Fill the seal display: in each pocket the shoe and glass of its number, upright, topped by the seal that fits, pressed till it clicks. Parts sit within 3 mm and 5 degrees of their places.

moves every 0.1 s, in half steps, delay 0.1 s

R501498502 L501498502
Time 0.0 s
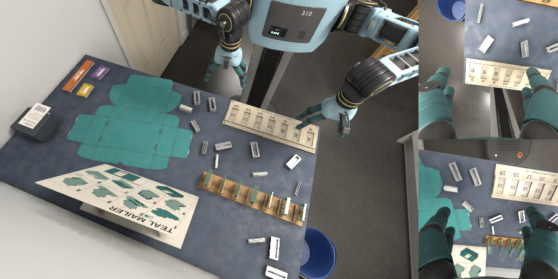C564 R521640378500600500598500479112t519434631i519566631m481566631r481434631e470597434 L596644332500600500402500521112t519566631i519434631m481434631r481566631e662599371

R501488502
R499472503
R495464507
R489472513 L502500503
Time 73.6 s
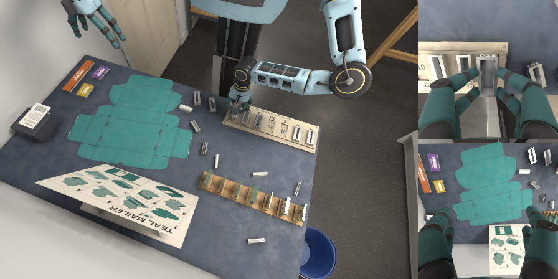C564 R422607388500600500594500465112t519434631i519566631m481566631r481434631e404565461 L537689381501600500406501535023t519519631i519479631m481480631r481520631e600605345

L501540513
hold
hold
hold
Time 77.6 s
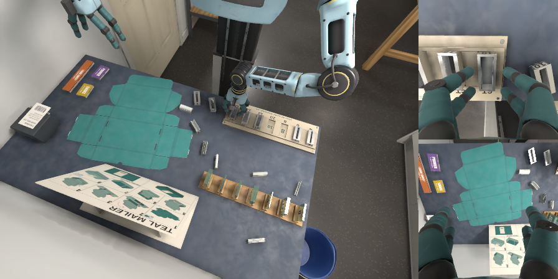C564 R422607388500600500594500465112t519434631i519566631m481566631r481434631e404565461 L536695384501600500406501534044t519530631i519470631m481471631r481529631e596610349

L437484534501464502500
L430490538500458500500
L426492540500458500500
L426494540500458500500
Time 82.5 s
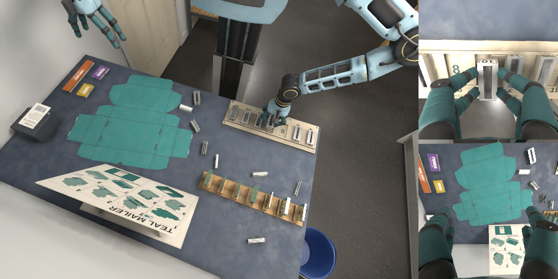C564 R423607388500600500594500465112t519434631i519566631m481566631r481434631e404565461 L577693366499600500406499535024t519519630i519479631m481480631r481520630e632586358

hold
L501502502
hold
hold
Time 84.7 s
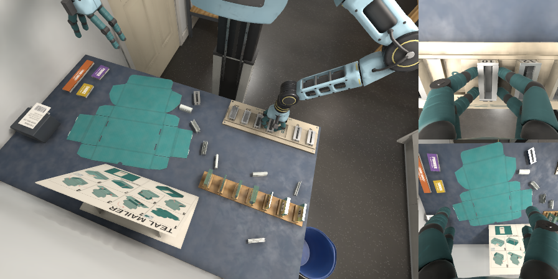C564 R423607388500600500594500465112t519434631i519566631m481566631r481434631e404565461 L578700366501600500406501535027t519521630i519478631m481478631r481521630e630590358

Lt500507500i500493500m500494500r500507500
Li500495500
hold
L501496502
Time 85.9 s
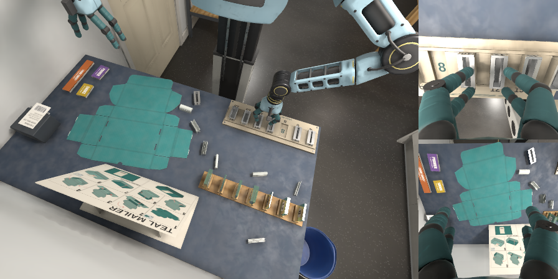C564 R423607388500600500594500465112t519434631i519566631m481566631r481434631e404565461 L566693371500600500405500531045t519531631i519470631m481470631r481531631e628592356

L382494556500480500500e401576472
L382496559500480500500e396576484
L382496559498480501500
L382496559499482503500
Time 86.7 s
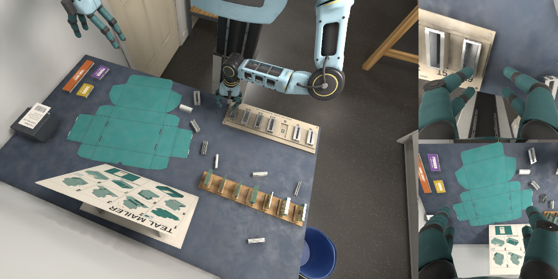C564 R422607388500600500594500465112t519434631i519566631m481566631r481434631e404565461 L525691390501600500400501509045t519531631i519470631m481470631r481531631e592617353

L383496558499480503500
L385496557498482501500
L392496553499484503500
L404498546499488503500
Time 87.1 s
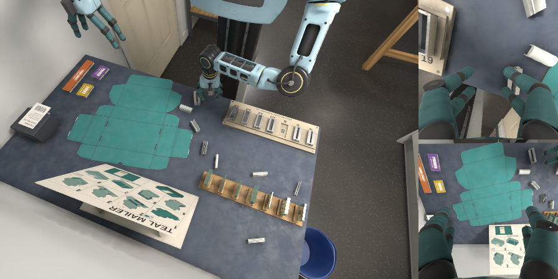C564 R422607389500600500594500465112t519434631i519566631m481566631r481434631e404565461 L505691400501600500400501497045t519531631i519470631m481470631r481531631e573624362

L430508535
L456516523
L479516512
hold
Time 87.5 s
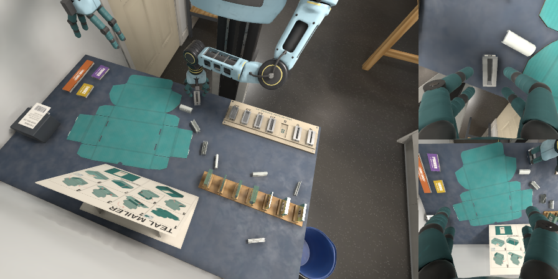C564 R422607389500600500594500465112t519434631i519566631m481566631r481434631e404565461 L492693406500600500400500493045t519531631i519470631m481470631r481531631e558625370

hold
hold
L503500501500500500500
hold
hold
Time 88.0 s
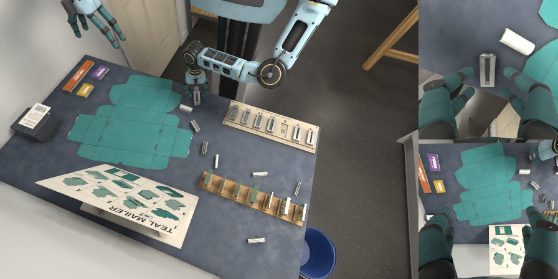C564 R422607388500600500594500465112t519434631i519566631m481566631r481434631e404565461 L492693406500600500400500493045t519531631i519470631m481470631r481531631e558625371

L504520500
L504538500
L506552499e491500505
L504548500e486494499
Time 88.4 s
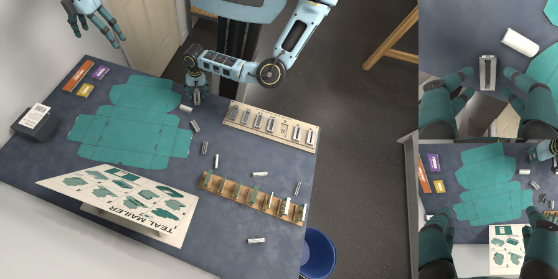C564 R422607388500600500594500465112t519434631i519566631m481566631r481434631e404565461 L492697406500600500400500493045t519531631i519470631m481470631r481531631e558625371

L504534500e488492495
hold
hold
Lt500495500i500505500m500505500r500495500
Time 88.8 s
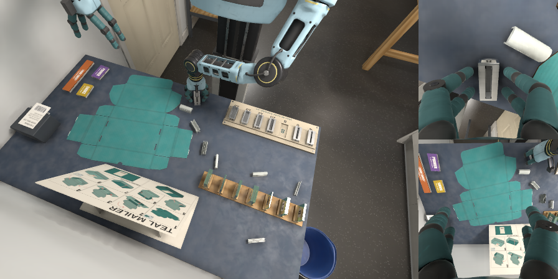C564 R422607388500600500594500465112t519434631i519566631m481566631r481434631e404565461 L492703406500600500400500493045t519531631i519470631m481470631r481531631e556624371

hold
Lt500494500i500505500r500494500
Lt500494500i500505500m500505500r500494500
Lt500494500i500505500m500505500r500494500
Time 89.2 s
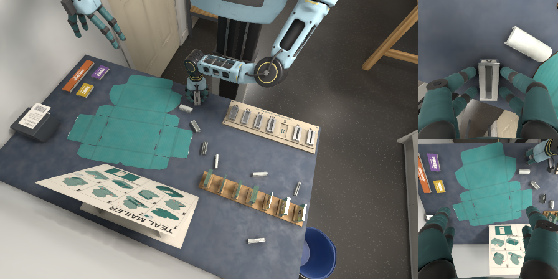C564 R422607389500600500594500465112t519434631i519566631m481566631r481434631e404565461 L492703406500600500400500493034t519525631i519474631m481474631r481526631e556624371

Lt500494500i500505500r500494500
Lt500494499i500505500m500504500r500494499
Lt500498499i500501500m500501500r500498499
Lt500492497i500513496m500512497r500488496
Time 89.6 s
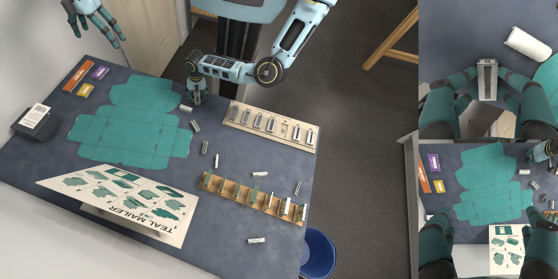C564 R422607388500600500594500465112t519434631i519566631m481566631r481434631e404565461 L492703406500600500400500493027t519520632i519477632m481477631r481521632e556624371

Lt500485494i500524490m500523491r500478491
L503496501t500480492i500531486m500530487r500471487
L504478500i500529486m500528487
L508460498r500472487
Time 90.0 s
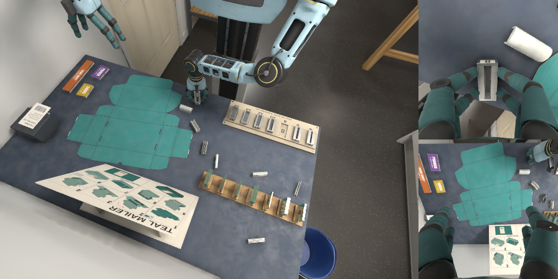C564 R422607388500600500594500465112t519434631i519566631m481566631r481434631e404565461 L492702406500600500400500493024t519519631i519479631m481479631r481519631e557624371

L525454491500502500500
L546460480500504500500
L576470468500508500500
L600476457500512500500
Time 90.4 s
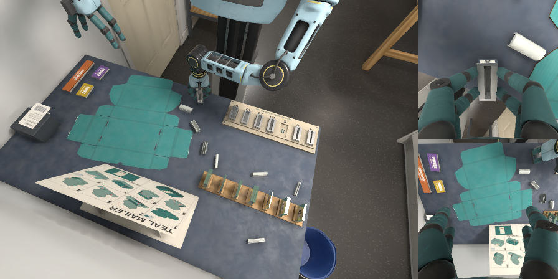C564 R422607389500600500594500465112t519434631i519566631m481566631r481434631e404565461 L497696404499600500400499494024t519519631i519479631m481479631r481519631e560623366

L616480449500516500500
L621480446501516497500
L623482445501516497500
L624484447501516497500
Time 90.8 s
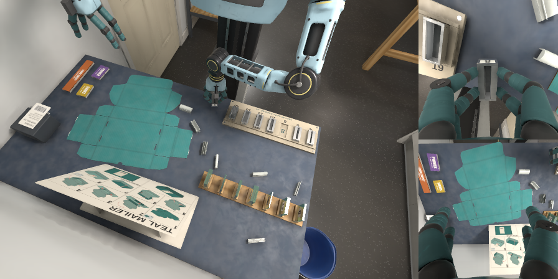C564 R423607388500600500594500465112t519434631i519566631m481566631r481434631e404565461 L516692395499600500400499503024t519519631i519479631m481479631r481519631e576620356

L626490446499516498500
L626494446499518498500
L628498445499518498500
L626500446501518497500
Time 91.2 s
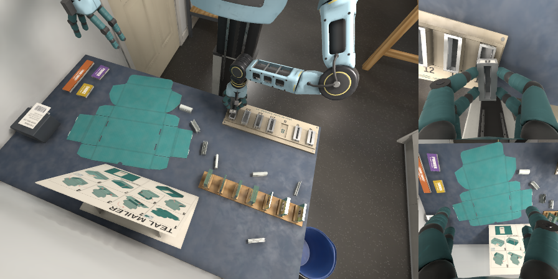C564 R422607388500600500594500465112t519434631i519566631m481566631r481434631e404565462 L537690385499600500401499513024t519519631i519479631m481479631r481519631e597611349

L625500444499516498500
L623500445500516500500
L623500445500516500500
L624500447500516500500
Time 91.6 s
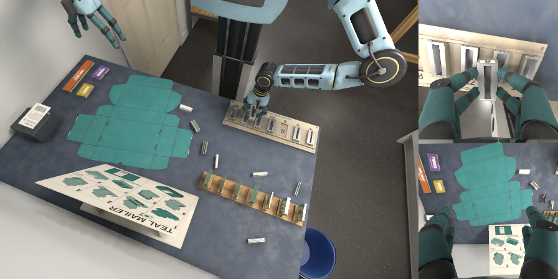C564 R423607388500600500594500465112t519434631i519566631m481566631r481434631e405565462 L558690376499600500403499523023t519519631i519479631m481479631r481519631e617598350

L623500445499516498500
L623500445499516498500
L616506449499512498500
L603514455499508498500
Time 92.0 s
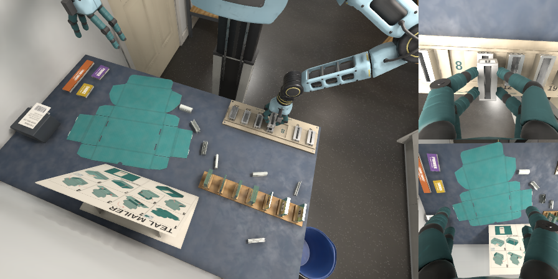C564 R423607388500600500594500465112t519434631i519566631m481566631r481434631e404565461 L579690366499600500405499532023t519519631i519479631m481479631r481519631e634584359

L576526468
L546532480
L523524492
L508512498
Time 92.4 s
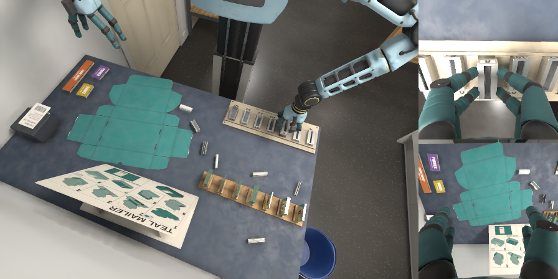C564 R423607388500600500594500465112t519434631i519566631m481566631r481434631e404565461 L592695360500600500406500535023t519519631i519479631m481479631r481519631e639579365

hold
hold
hold
hold
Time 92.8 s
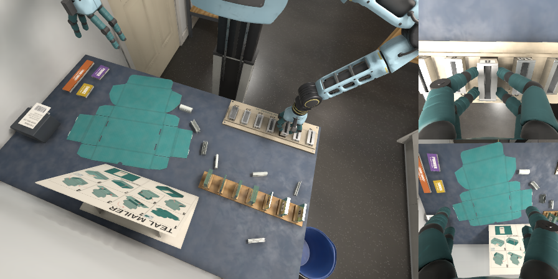C564 R423607388500600500594500465112t519434631i519566631m481566631r481434631e404565461 L592696360500600500406500535023t519519631i519479631m481479631r481519631e638580365

hold
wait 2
L499498503t500482493m500528486
hold
hold
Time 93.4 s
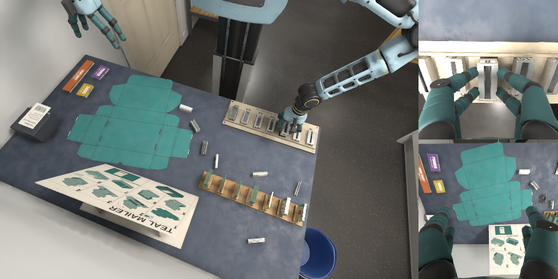C564 R423607388500600500594500465112t519434631i519566631m481566631r481434631e404565461 L592696360500600500406500535023t519519631i519479631m481479631r481519631e638580365

hold
L499504503507502505500
L498508501512502509500
L500512500512502509500
L499510498507500508500
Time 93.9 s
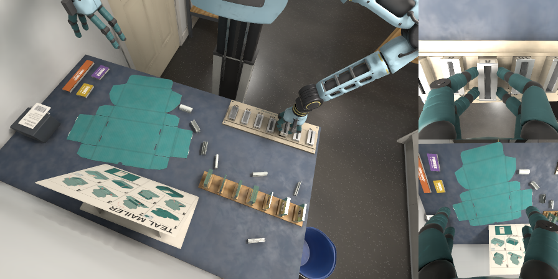C564 R423607388500600500594500465112t519434631i519566631m481566631r481434631e404565461 L592697360497600504407496535023t519519631i519479631m481480631r481519631e638580364

L502506496e499506503
L502504496500500500500e500508504
L502506499493500492500e497510499
L498508504487500489500
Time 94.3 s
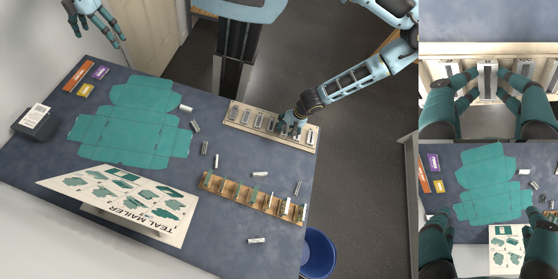C564 R423607388500600500594500465112t519434631i519566631m481566631r481434631e404565461 L592698360495600506407494535023t519519631i519479631m481479631r481519631e638581364

L496510505487500489500
L496510505
hold
hold
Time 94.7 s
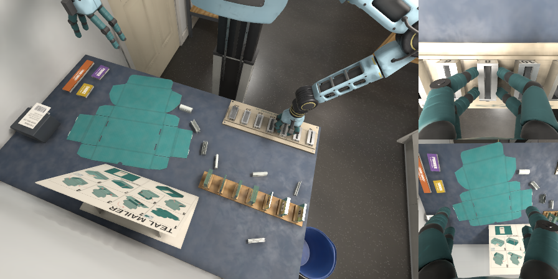C564 R423607388500600500594500465112t519434631i519566631m481566631r481434631e404565461 L592700360501600500407501536023t519519631i519479631m481479631r481519631e636583363

L501500502
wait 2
Lt500491497i500515495m500515495r500485495
Lt500501500i500501500m500500501r500501500
Lt500502500i500498500m500498500r500502500
Lt500504500i500496500m500496500r500504500
Lt500507500i500493500m500493500r500507500
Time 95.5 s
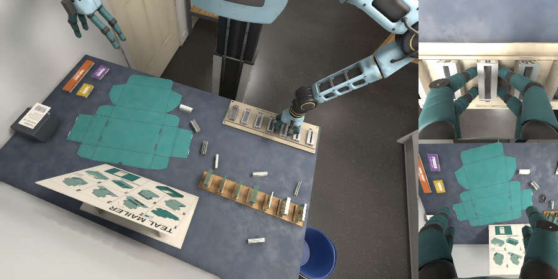C564 R423607388500600500594500465112t519434631i519566631m481566631r481434631e404565461 L592700360501600500407501536028t519521631i519477631m481477631r481522631e636584363

Lt500507500i500493500m500493500r500507500
Li500497500m500497500r500505500
Lm500499500
L501488502
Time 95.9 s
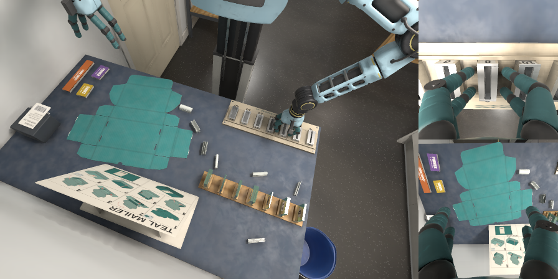C564 R423607388500600500594500465112t519434631i519566631m481566631r481434631e404565461 L592700360501600500407501536041t519529631i519471631m481471631r481528631e636584363

L498468501
L490454494500496500500t500495500i500505500m500505500r500495500
L475454484499486503500
L464466477501474502500i500505500m500505500r500495500
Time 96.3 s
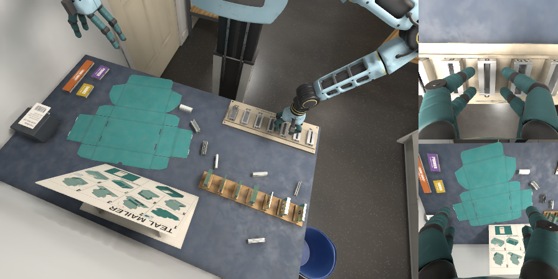C564 R423607388500600500594500465112t519434631i519566631m481566631r481434631e404565461 L591695360501600500406501534037t519526631i519473631m481473631r481527631e638581364

L456478472501464502500t500496499i500507498m500507498r500492498
L456488472500458500500t500500501i500501500m500501500r500499500
L458490471500454500500t500495499i500508498m500508498r500491498
L460492475500452500500t500500501i500498501m500498501r500502501
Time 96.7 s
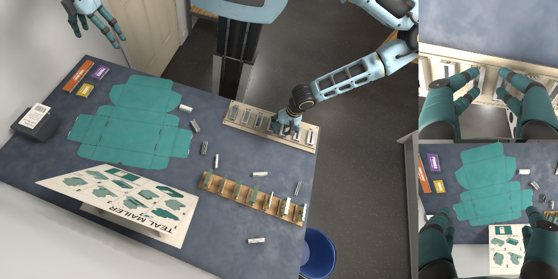C564 R423607388500600500594500465112t519434631i519566631m481566631r481434631e404565461 L582691354500600500401500510027t519522631i519479630m481479630r481521630e636582362

L460492475498452501500i500498501
L460492475498454501500m500496501
L460492475500454500500t500501500
L460492475500454500500
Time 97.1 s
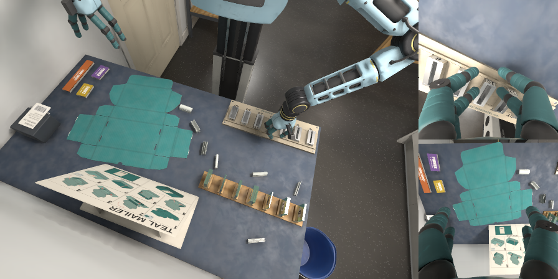C564 R423607388500600500594500465112t519434631i519566631m481566631r481434631e404565461 L576690350500600500401500485028t519522631i519478631m481477631r481522631e634584359

L460492475500454500500e476510474
L463492475500454500500
L460490475498454501500
L462492474498452501500
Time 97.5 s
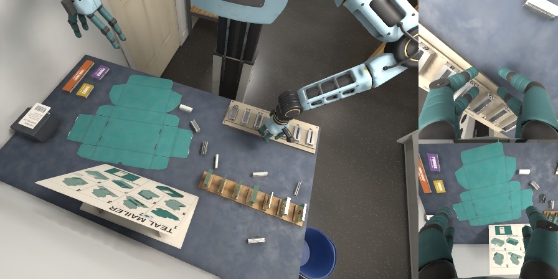C564 R423607388500600500594500465112t519434631i519566631m481566631r481434631e404565461 L569689345500600501409500459029t519523631i519477631m481477631r481523631e629586355

L462492474500452500500
L460492475500454500500
L460492475500454500500
L461492476498454501500
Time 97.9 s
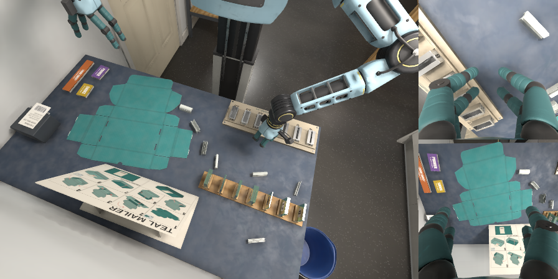C564 R423607388500600500594500465112t519434631i519566631m481566631r481434631e404565461 L562687340500600500424500435029t519523631i519477631m481477631r481523631e625589352

L463492475498454501500
L460490475498454501500
L462492474500454500500
L460492475500454500500
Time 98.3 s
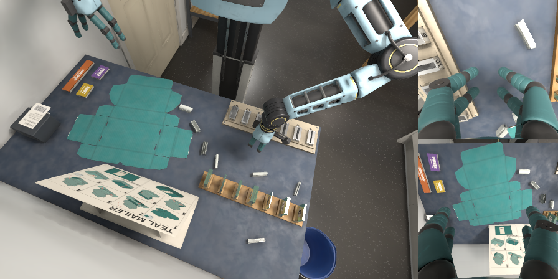C564 R423607388500600500594500465112t519434631i519566631m481566631r481434631e405565462 L555686336500600500445500416029t519523631i519477631m481477631r481523631e621592349

L462492474500452500500
L461492476500452500500e467510482
L460490475498452501500
L461492476498454501500
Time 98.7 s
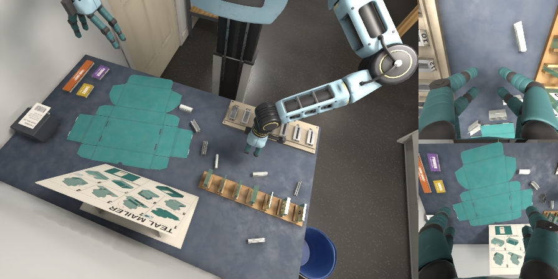C564 R423607388500600500594500465112t519434631i519566631m481566631r481434631e405565462 L549685331500600500471501404029t519523631i519477631m481477631r481523631e615594347

L462490474498454501500
L462492474500454500500
L462492474500454500500
L460492475500454500500
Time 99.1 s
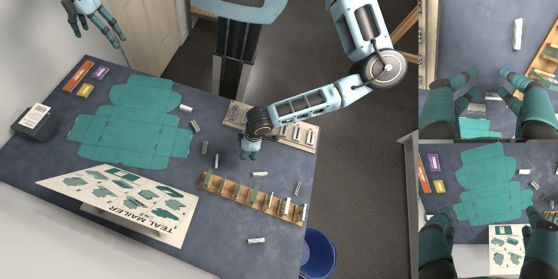C564 R423607388500600500594500465112t519434631i519566631m481566631r481434631e404565462 L542684326500600500499500400029t519523631i519477631m481477631r481523631e610596344

L463492475498454501500
L462490474498454501500
L463490475498454501500
L460490475500452500500
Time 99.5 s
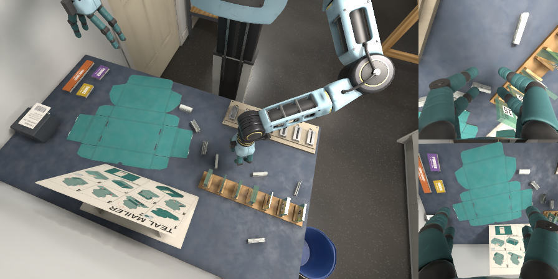C564 R423607388500600500594500465112t519434631i519566631m481566631r481434631e404565462 L535682322500600500526500404029t519523631i519477631m481477631r481523631e603598343

L460492475500452500500
L462492474500452500500
L463492475498454501500
L463490475498454501500
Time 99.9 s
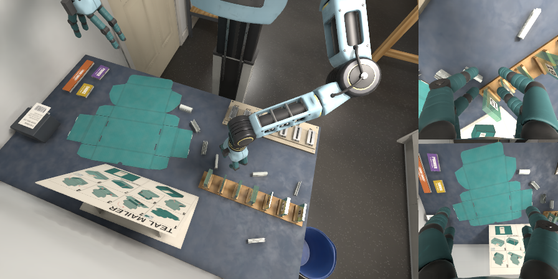C564 R422607388500600500594500465112t519434631i519566631m481566631r481434631e405565462 L528681317500600501553500415029t519523631i519477631m481477631r481523631e596600341

L463490475498454501500
L462492474498454501500
L460492475498454501500
L460492475498454501500
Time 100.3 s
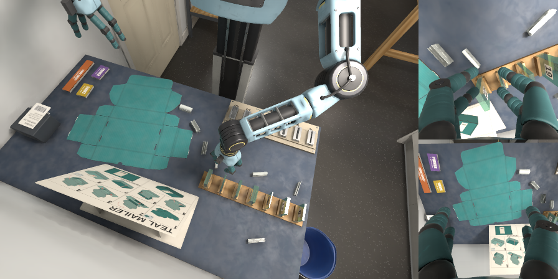C564 R422607388500600500594500465112t519434631i519566631m481566631r481434631e405565462 L521680312500600500574500433029t519523631i519477631m481477631r481523631e589602341

L460490475500454500500
L469492478500462500500
L481494488498476501500
L495496496498490501500
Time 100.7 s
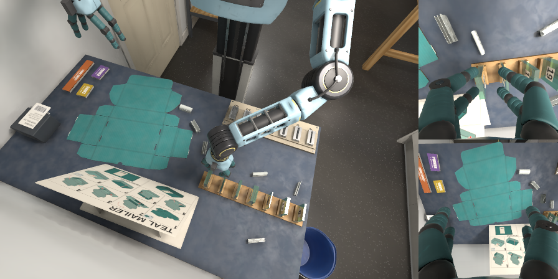C564 R422607388500600500594500465112t519434631i519566631m481566631r481434631e405565462 L514678308500600501589500455029t519523631i519477631m481477631r481523631e580602340

hold
hold
hold
hold
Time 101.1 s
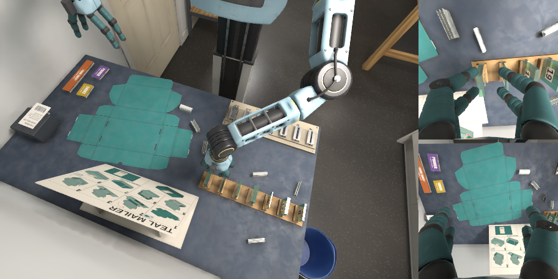C564 R423607388500600500594500465112t519434631i519566631m481566631r481434631e405565462 L514678308500600500590500456029t519523631i519477631m481477631r481523631e580602340

hold
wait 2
L483496487500490500500
L464494474500480500500
L454502469500480500500
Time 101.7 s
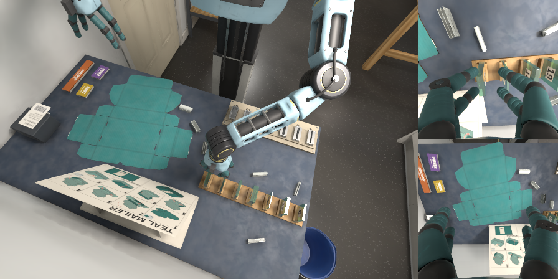C564 R423607389500600500594500465112t519434631i519566631m481566631r481434631e405565462 L512678306500600500591500458029t519523631i519477631m481477631r481523631e579602340

L463512475
L479512487
L493506495
hold
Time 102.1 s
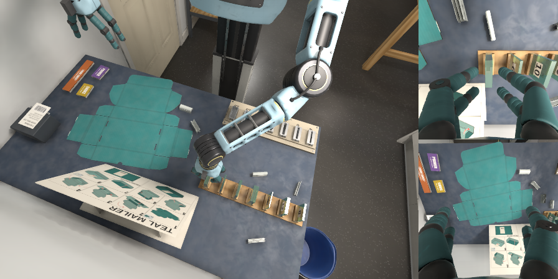C564 R422607388500600500594500465112t519434631i519566631m481566631r481434631e405565462 L506680302501600501594500465029t519523631i519477631m481477631r481523631e568602341

hold
hold
L503512501
L504524502
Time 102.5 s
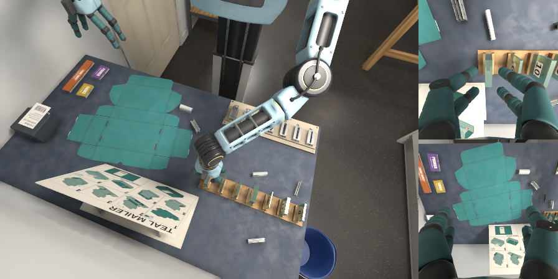C564 R423607388500600500594500465112t519434631i519566631m481566631r481434631e405565462 L506680302500600500594500465029t519523631i519477631m481477631r481523631e568602341

L505540501498498501500
L508544502
L507542500
L505534501500498500500
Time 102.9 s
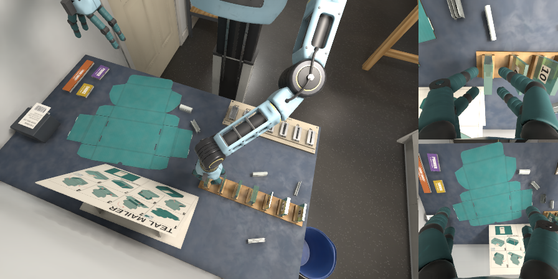C564 R422607388500600500594500465112t519434631i519566631m481566631r481434631e405565462 L506686302500600500594500466029t519523631i519477631m481477631r481523631e566603343

L504522502
hold
hold
Lt500495500i500505500m500505500r500494500
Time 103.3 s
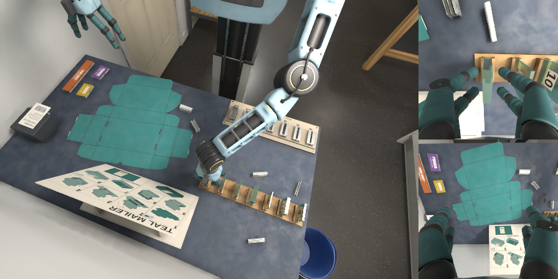C564 R422607388500600500594500465112t519434631i519566631m481566631r481434631e405565462 L507690302500600500594500466029t519523631i519477631m481477631r481523631e563605345

hold
Lt500495500i500505500m500505500r500494500
Lt500495500i500505500m500505500r500494500
Lt500495500i500505500m500505500r500494500
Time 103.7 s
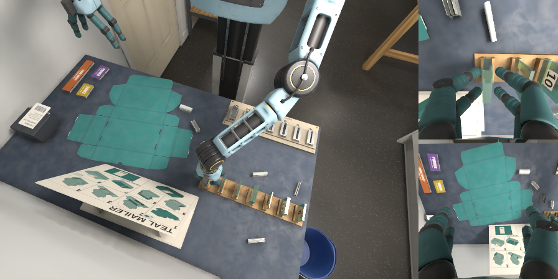C564 R422607388500600500594500465112t519434631i519566631m481566631r481434631e405565462 L507690302500600500594500466019t519518631i519482631m481482631r481517631e563605345

Lt500495500i500505500m500505500r500494500
Lt500495500i500505500m500505500r500494500
Lt500496499i500505498m500505498r500494498
Lt500490495i500516493m500516493r500484492
Lt500484491i500526486m500526486r500474485
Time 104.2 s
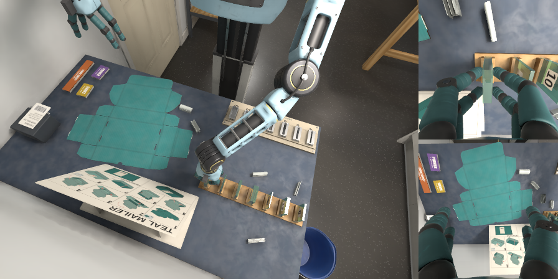C564 R422607389500600500594500465112t519434631i519566631m481566631r481434631e405565462 L507690302500600500594500466012t519513632i519485632m481485632r481513632e563605345

L503494501t500482490i500529484m500528484r500472483
L503474501t500483491i500528484r500473484
L504454502500502500500t500484492
L509442511500506500500
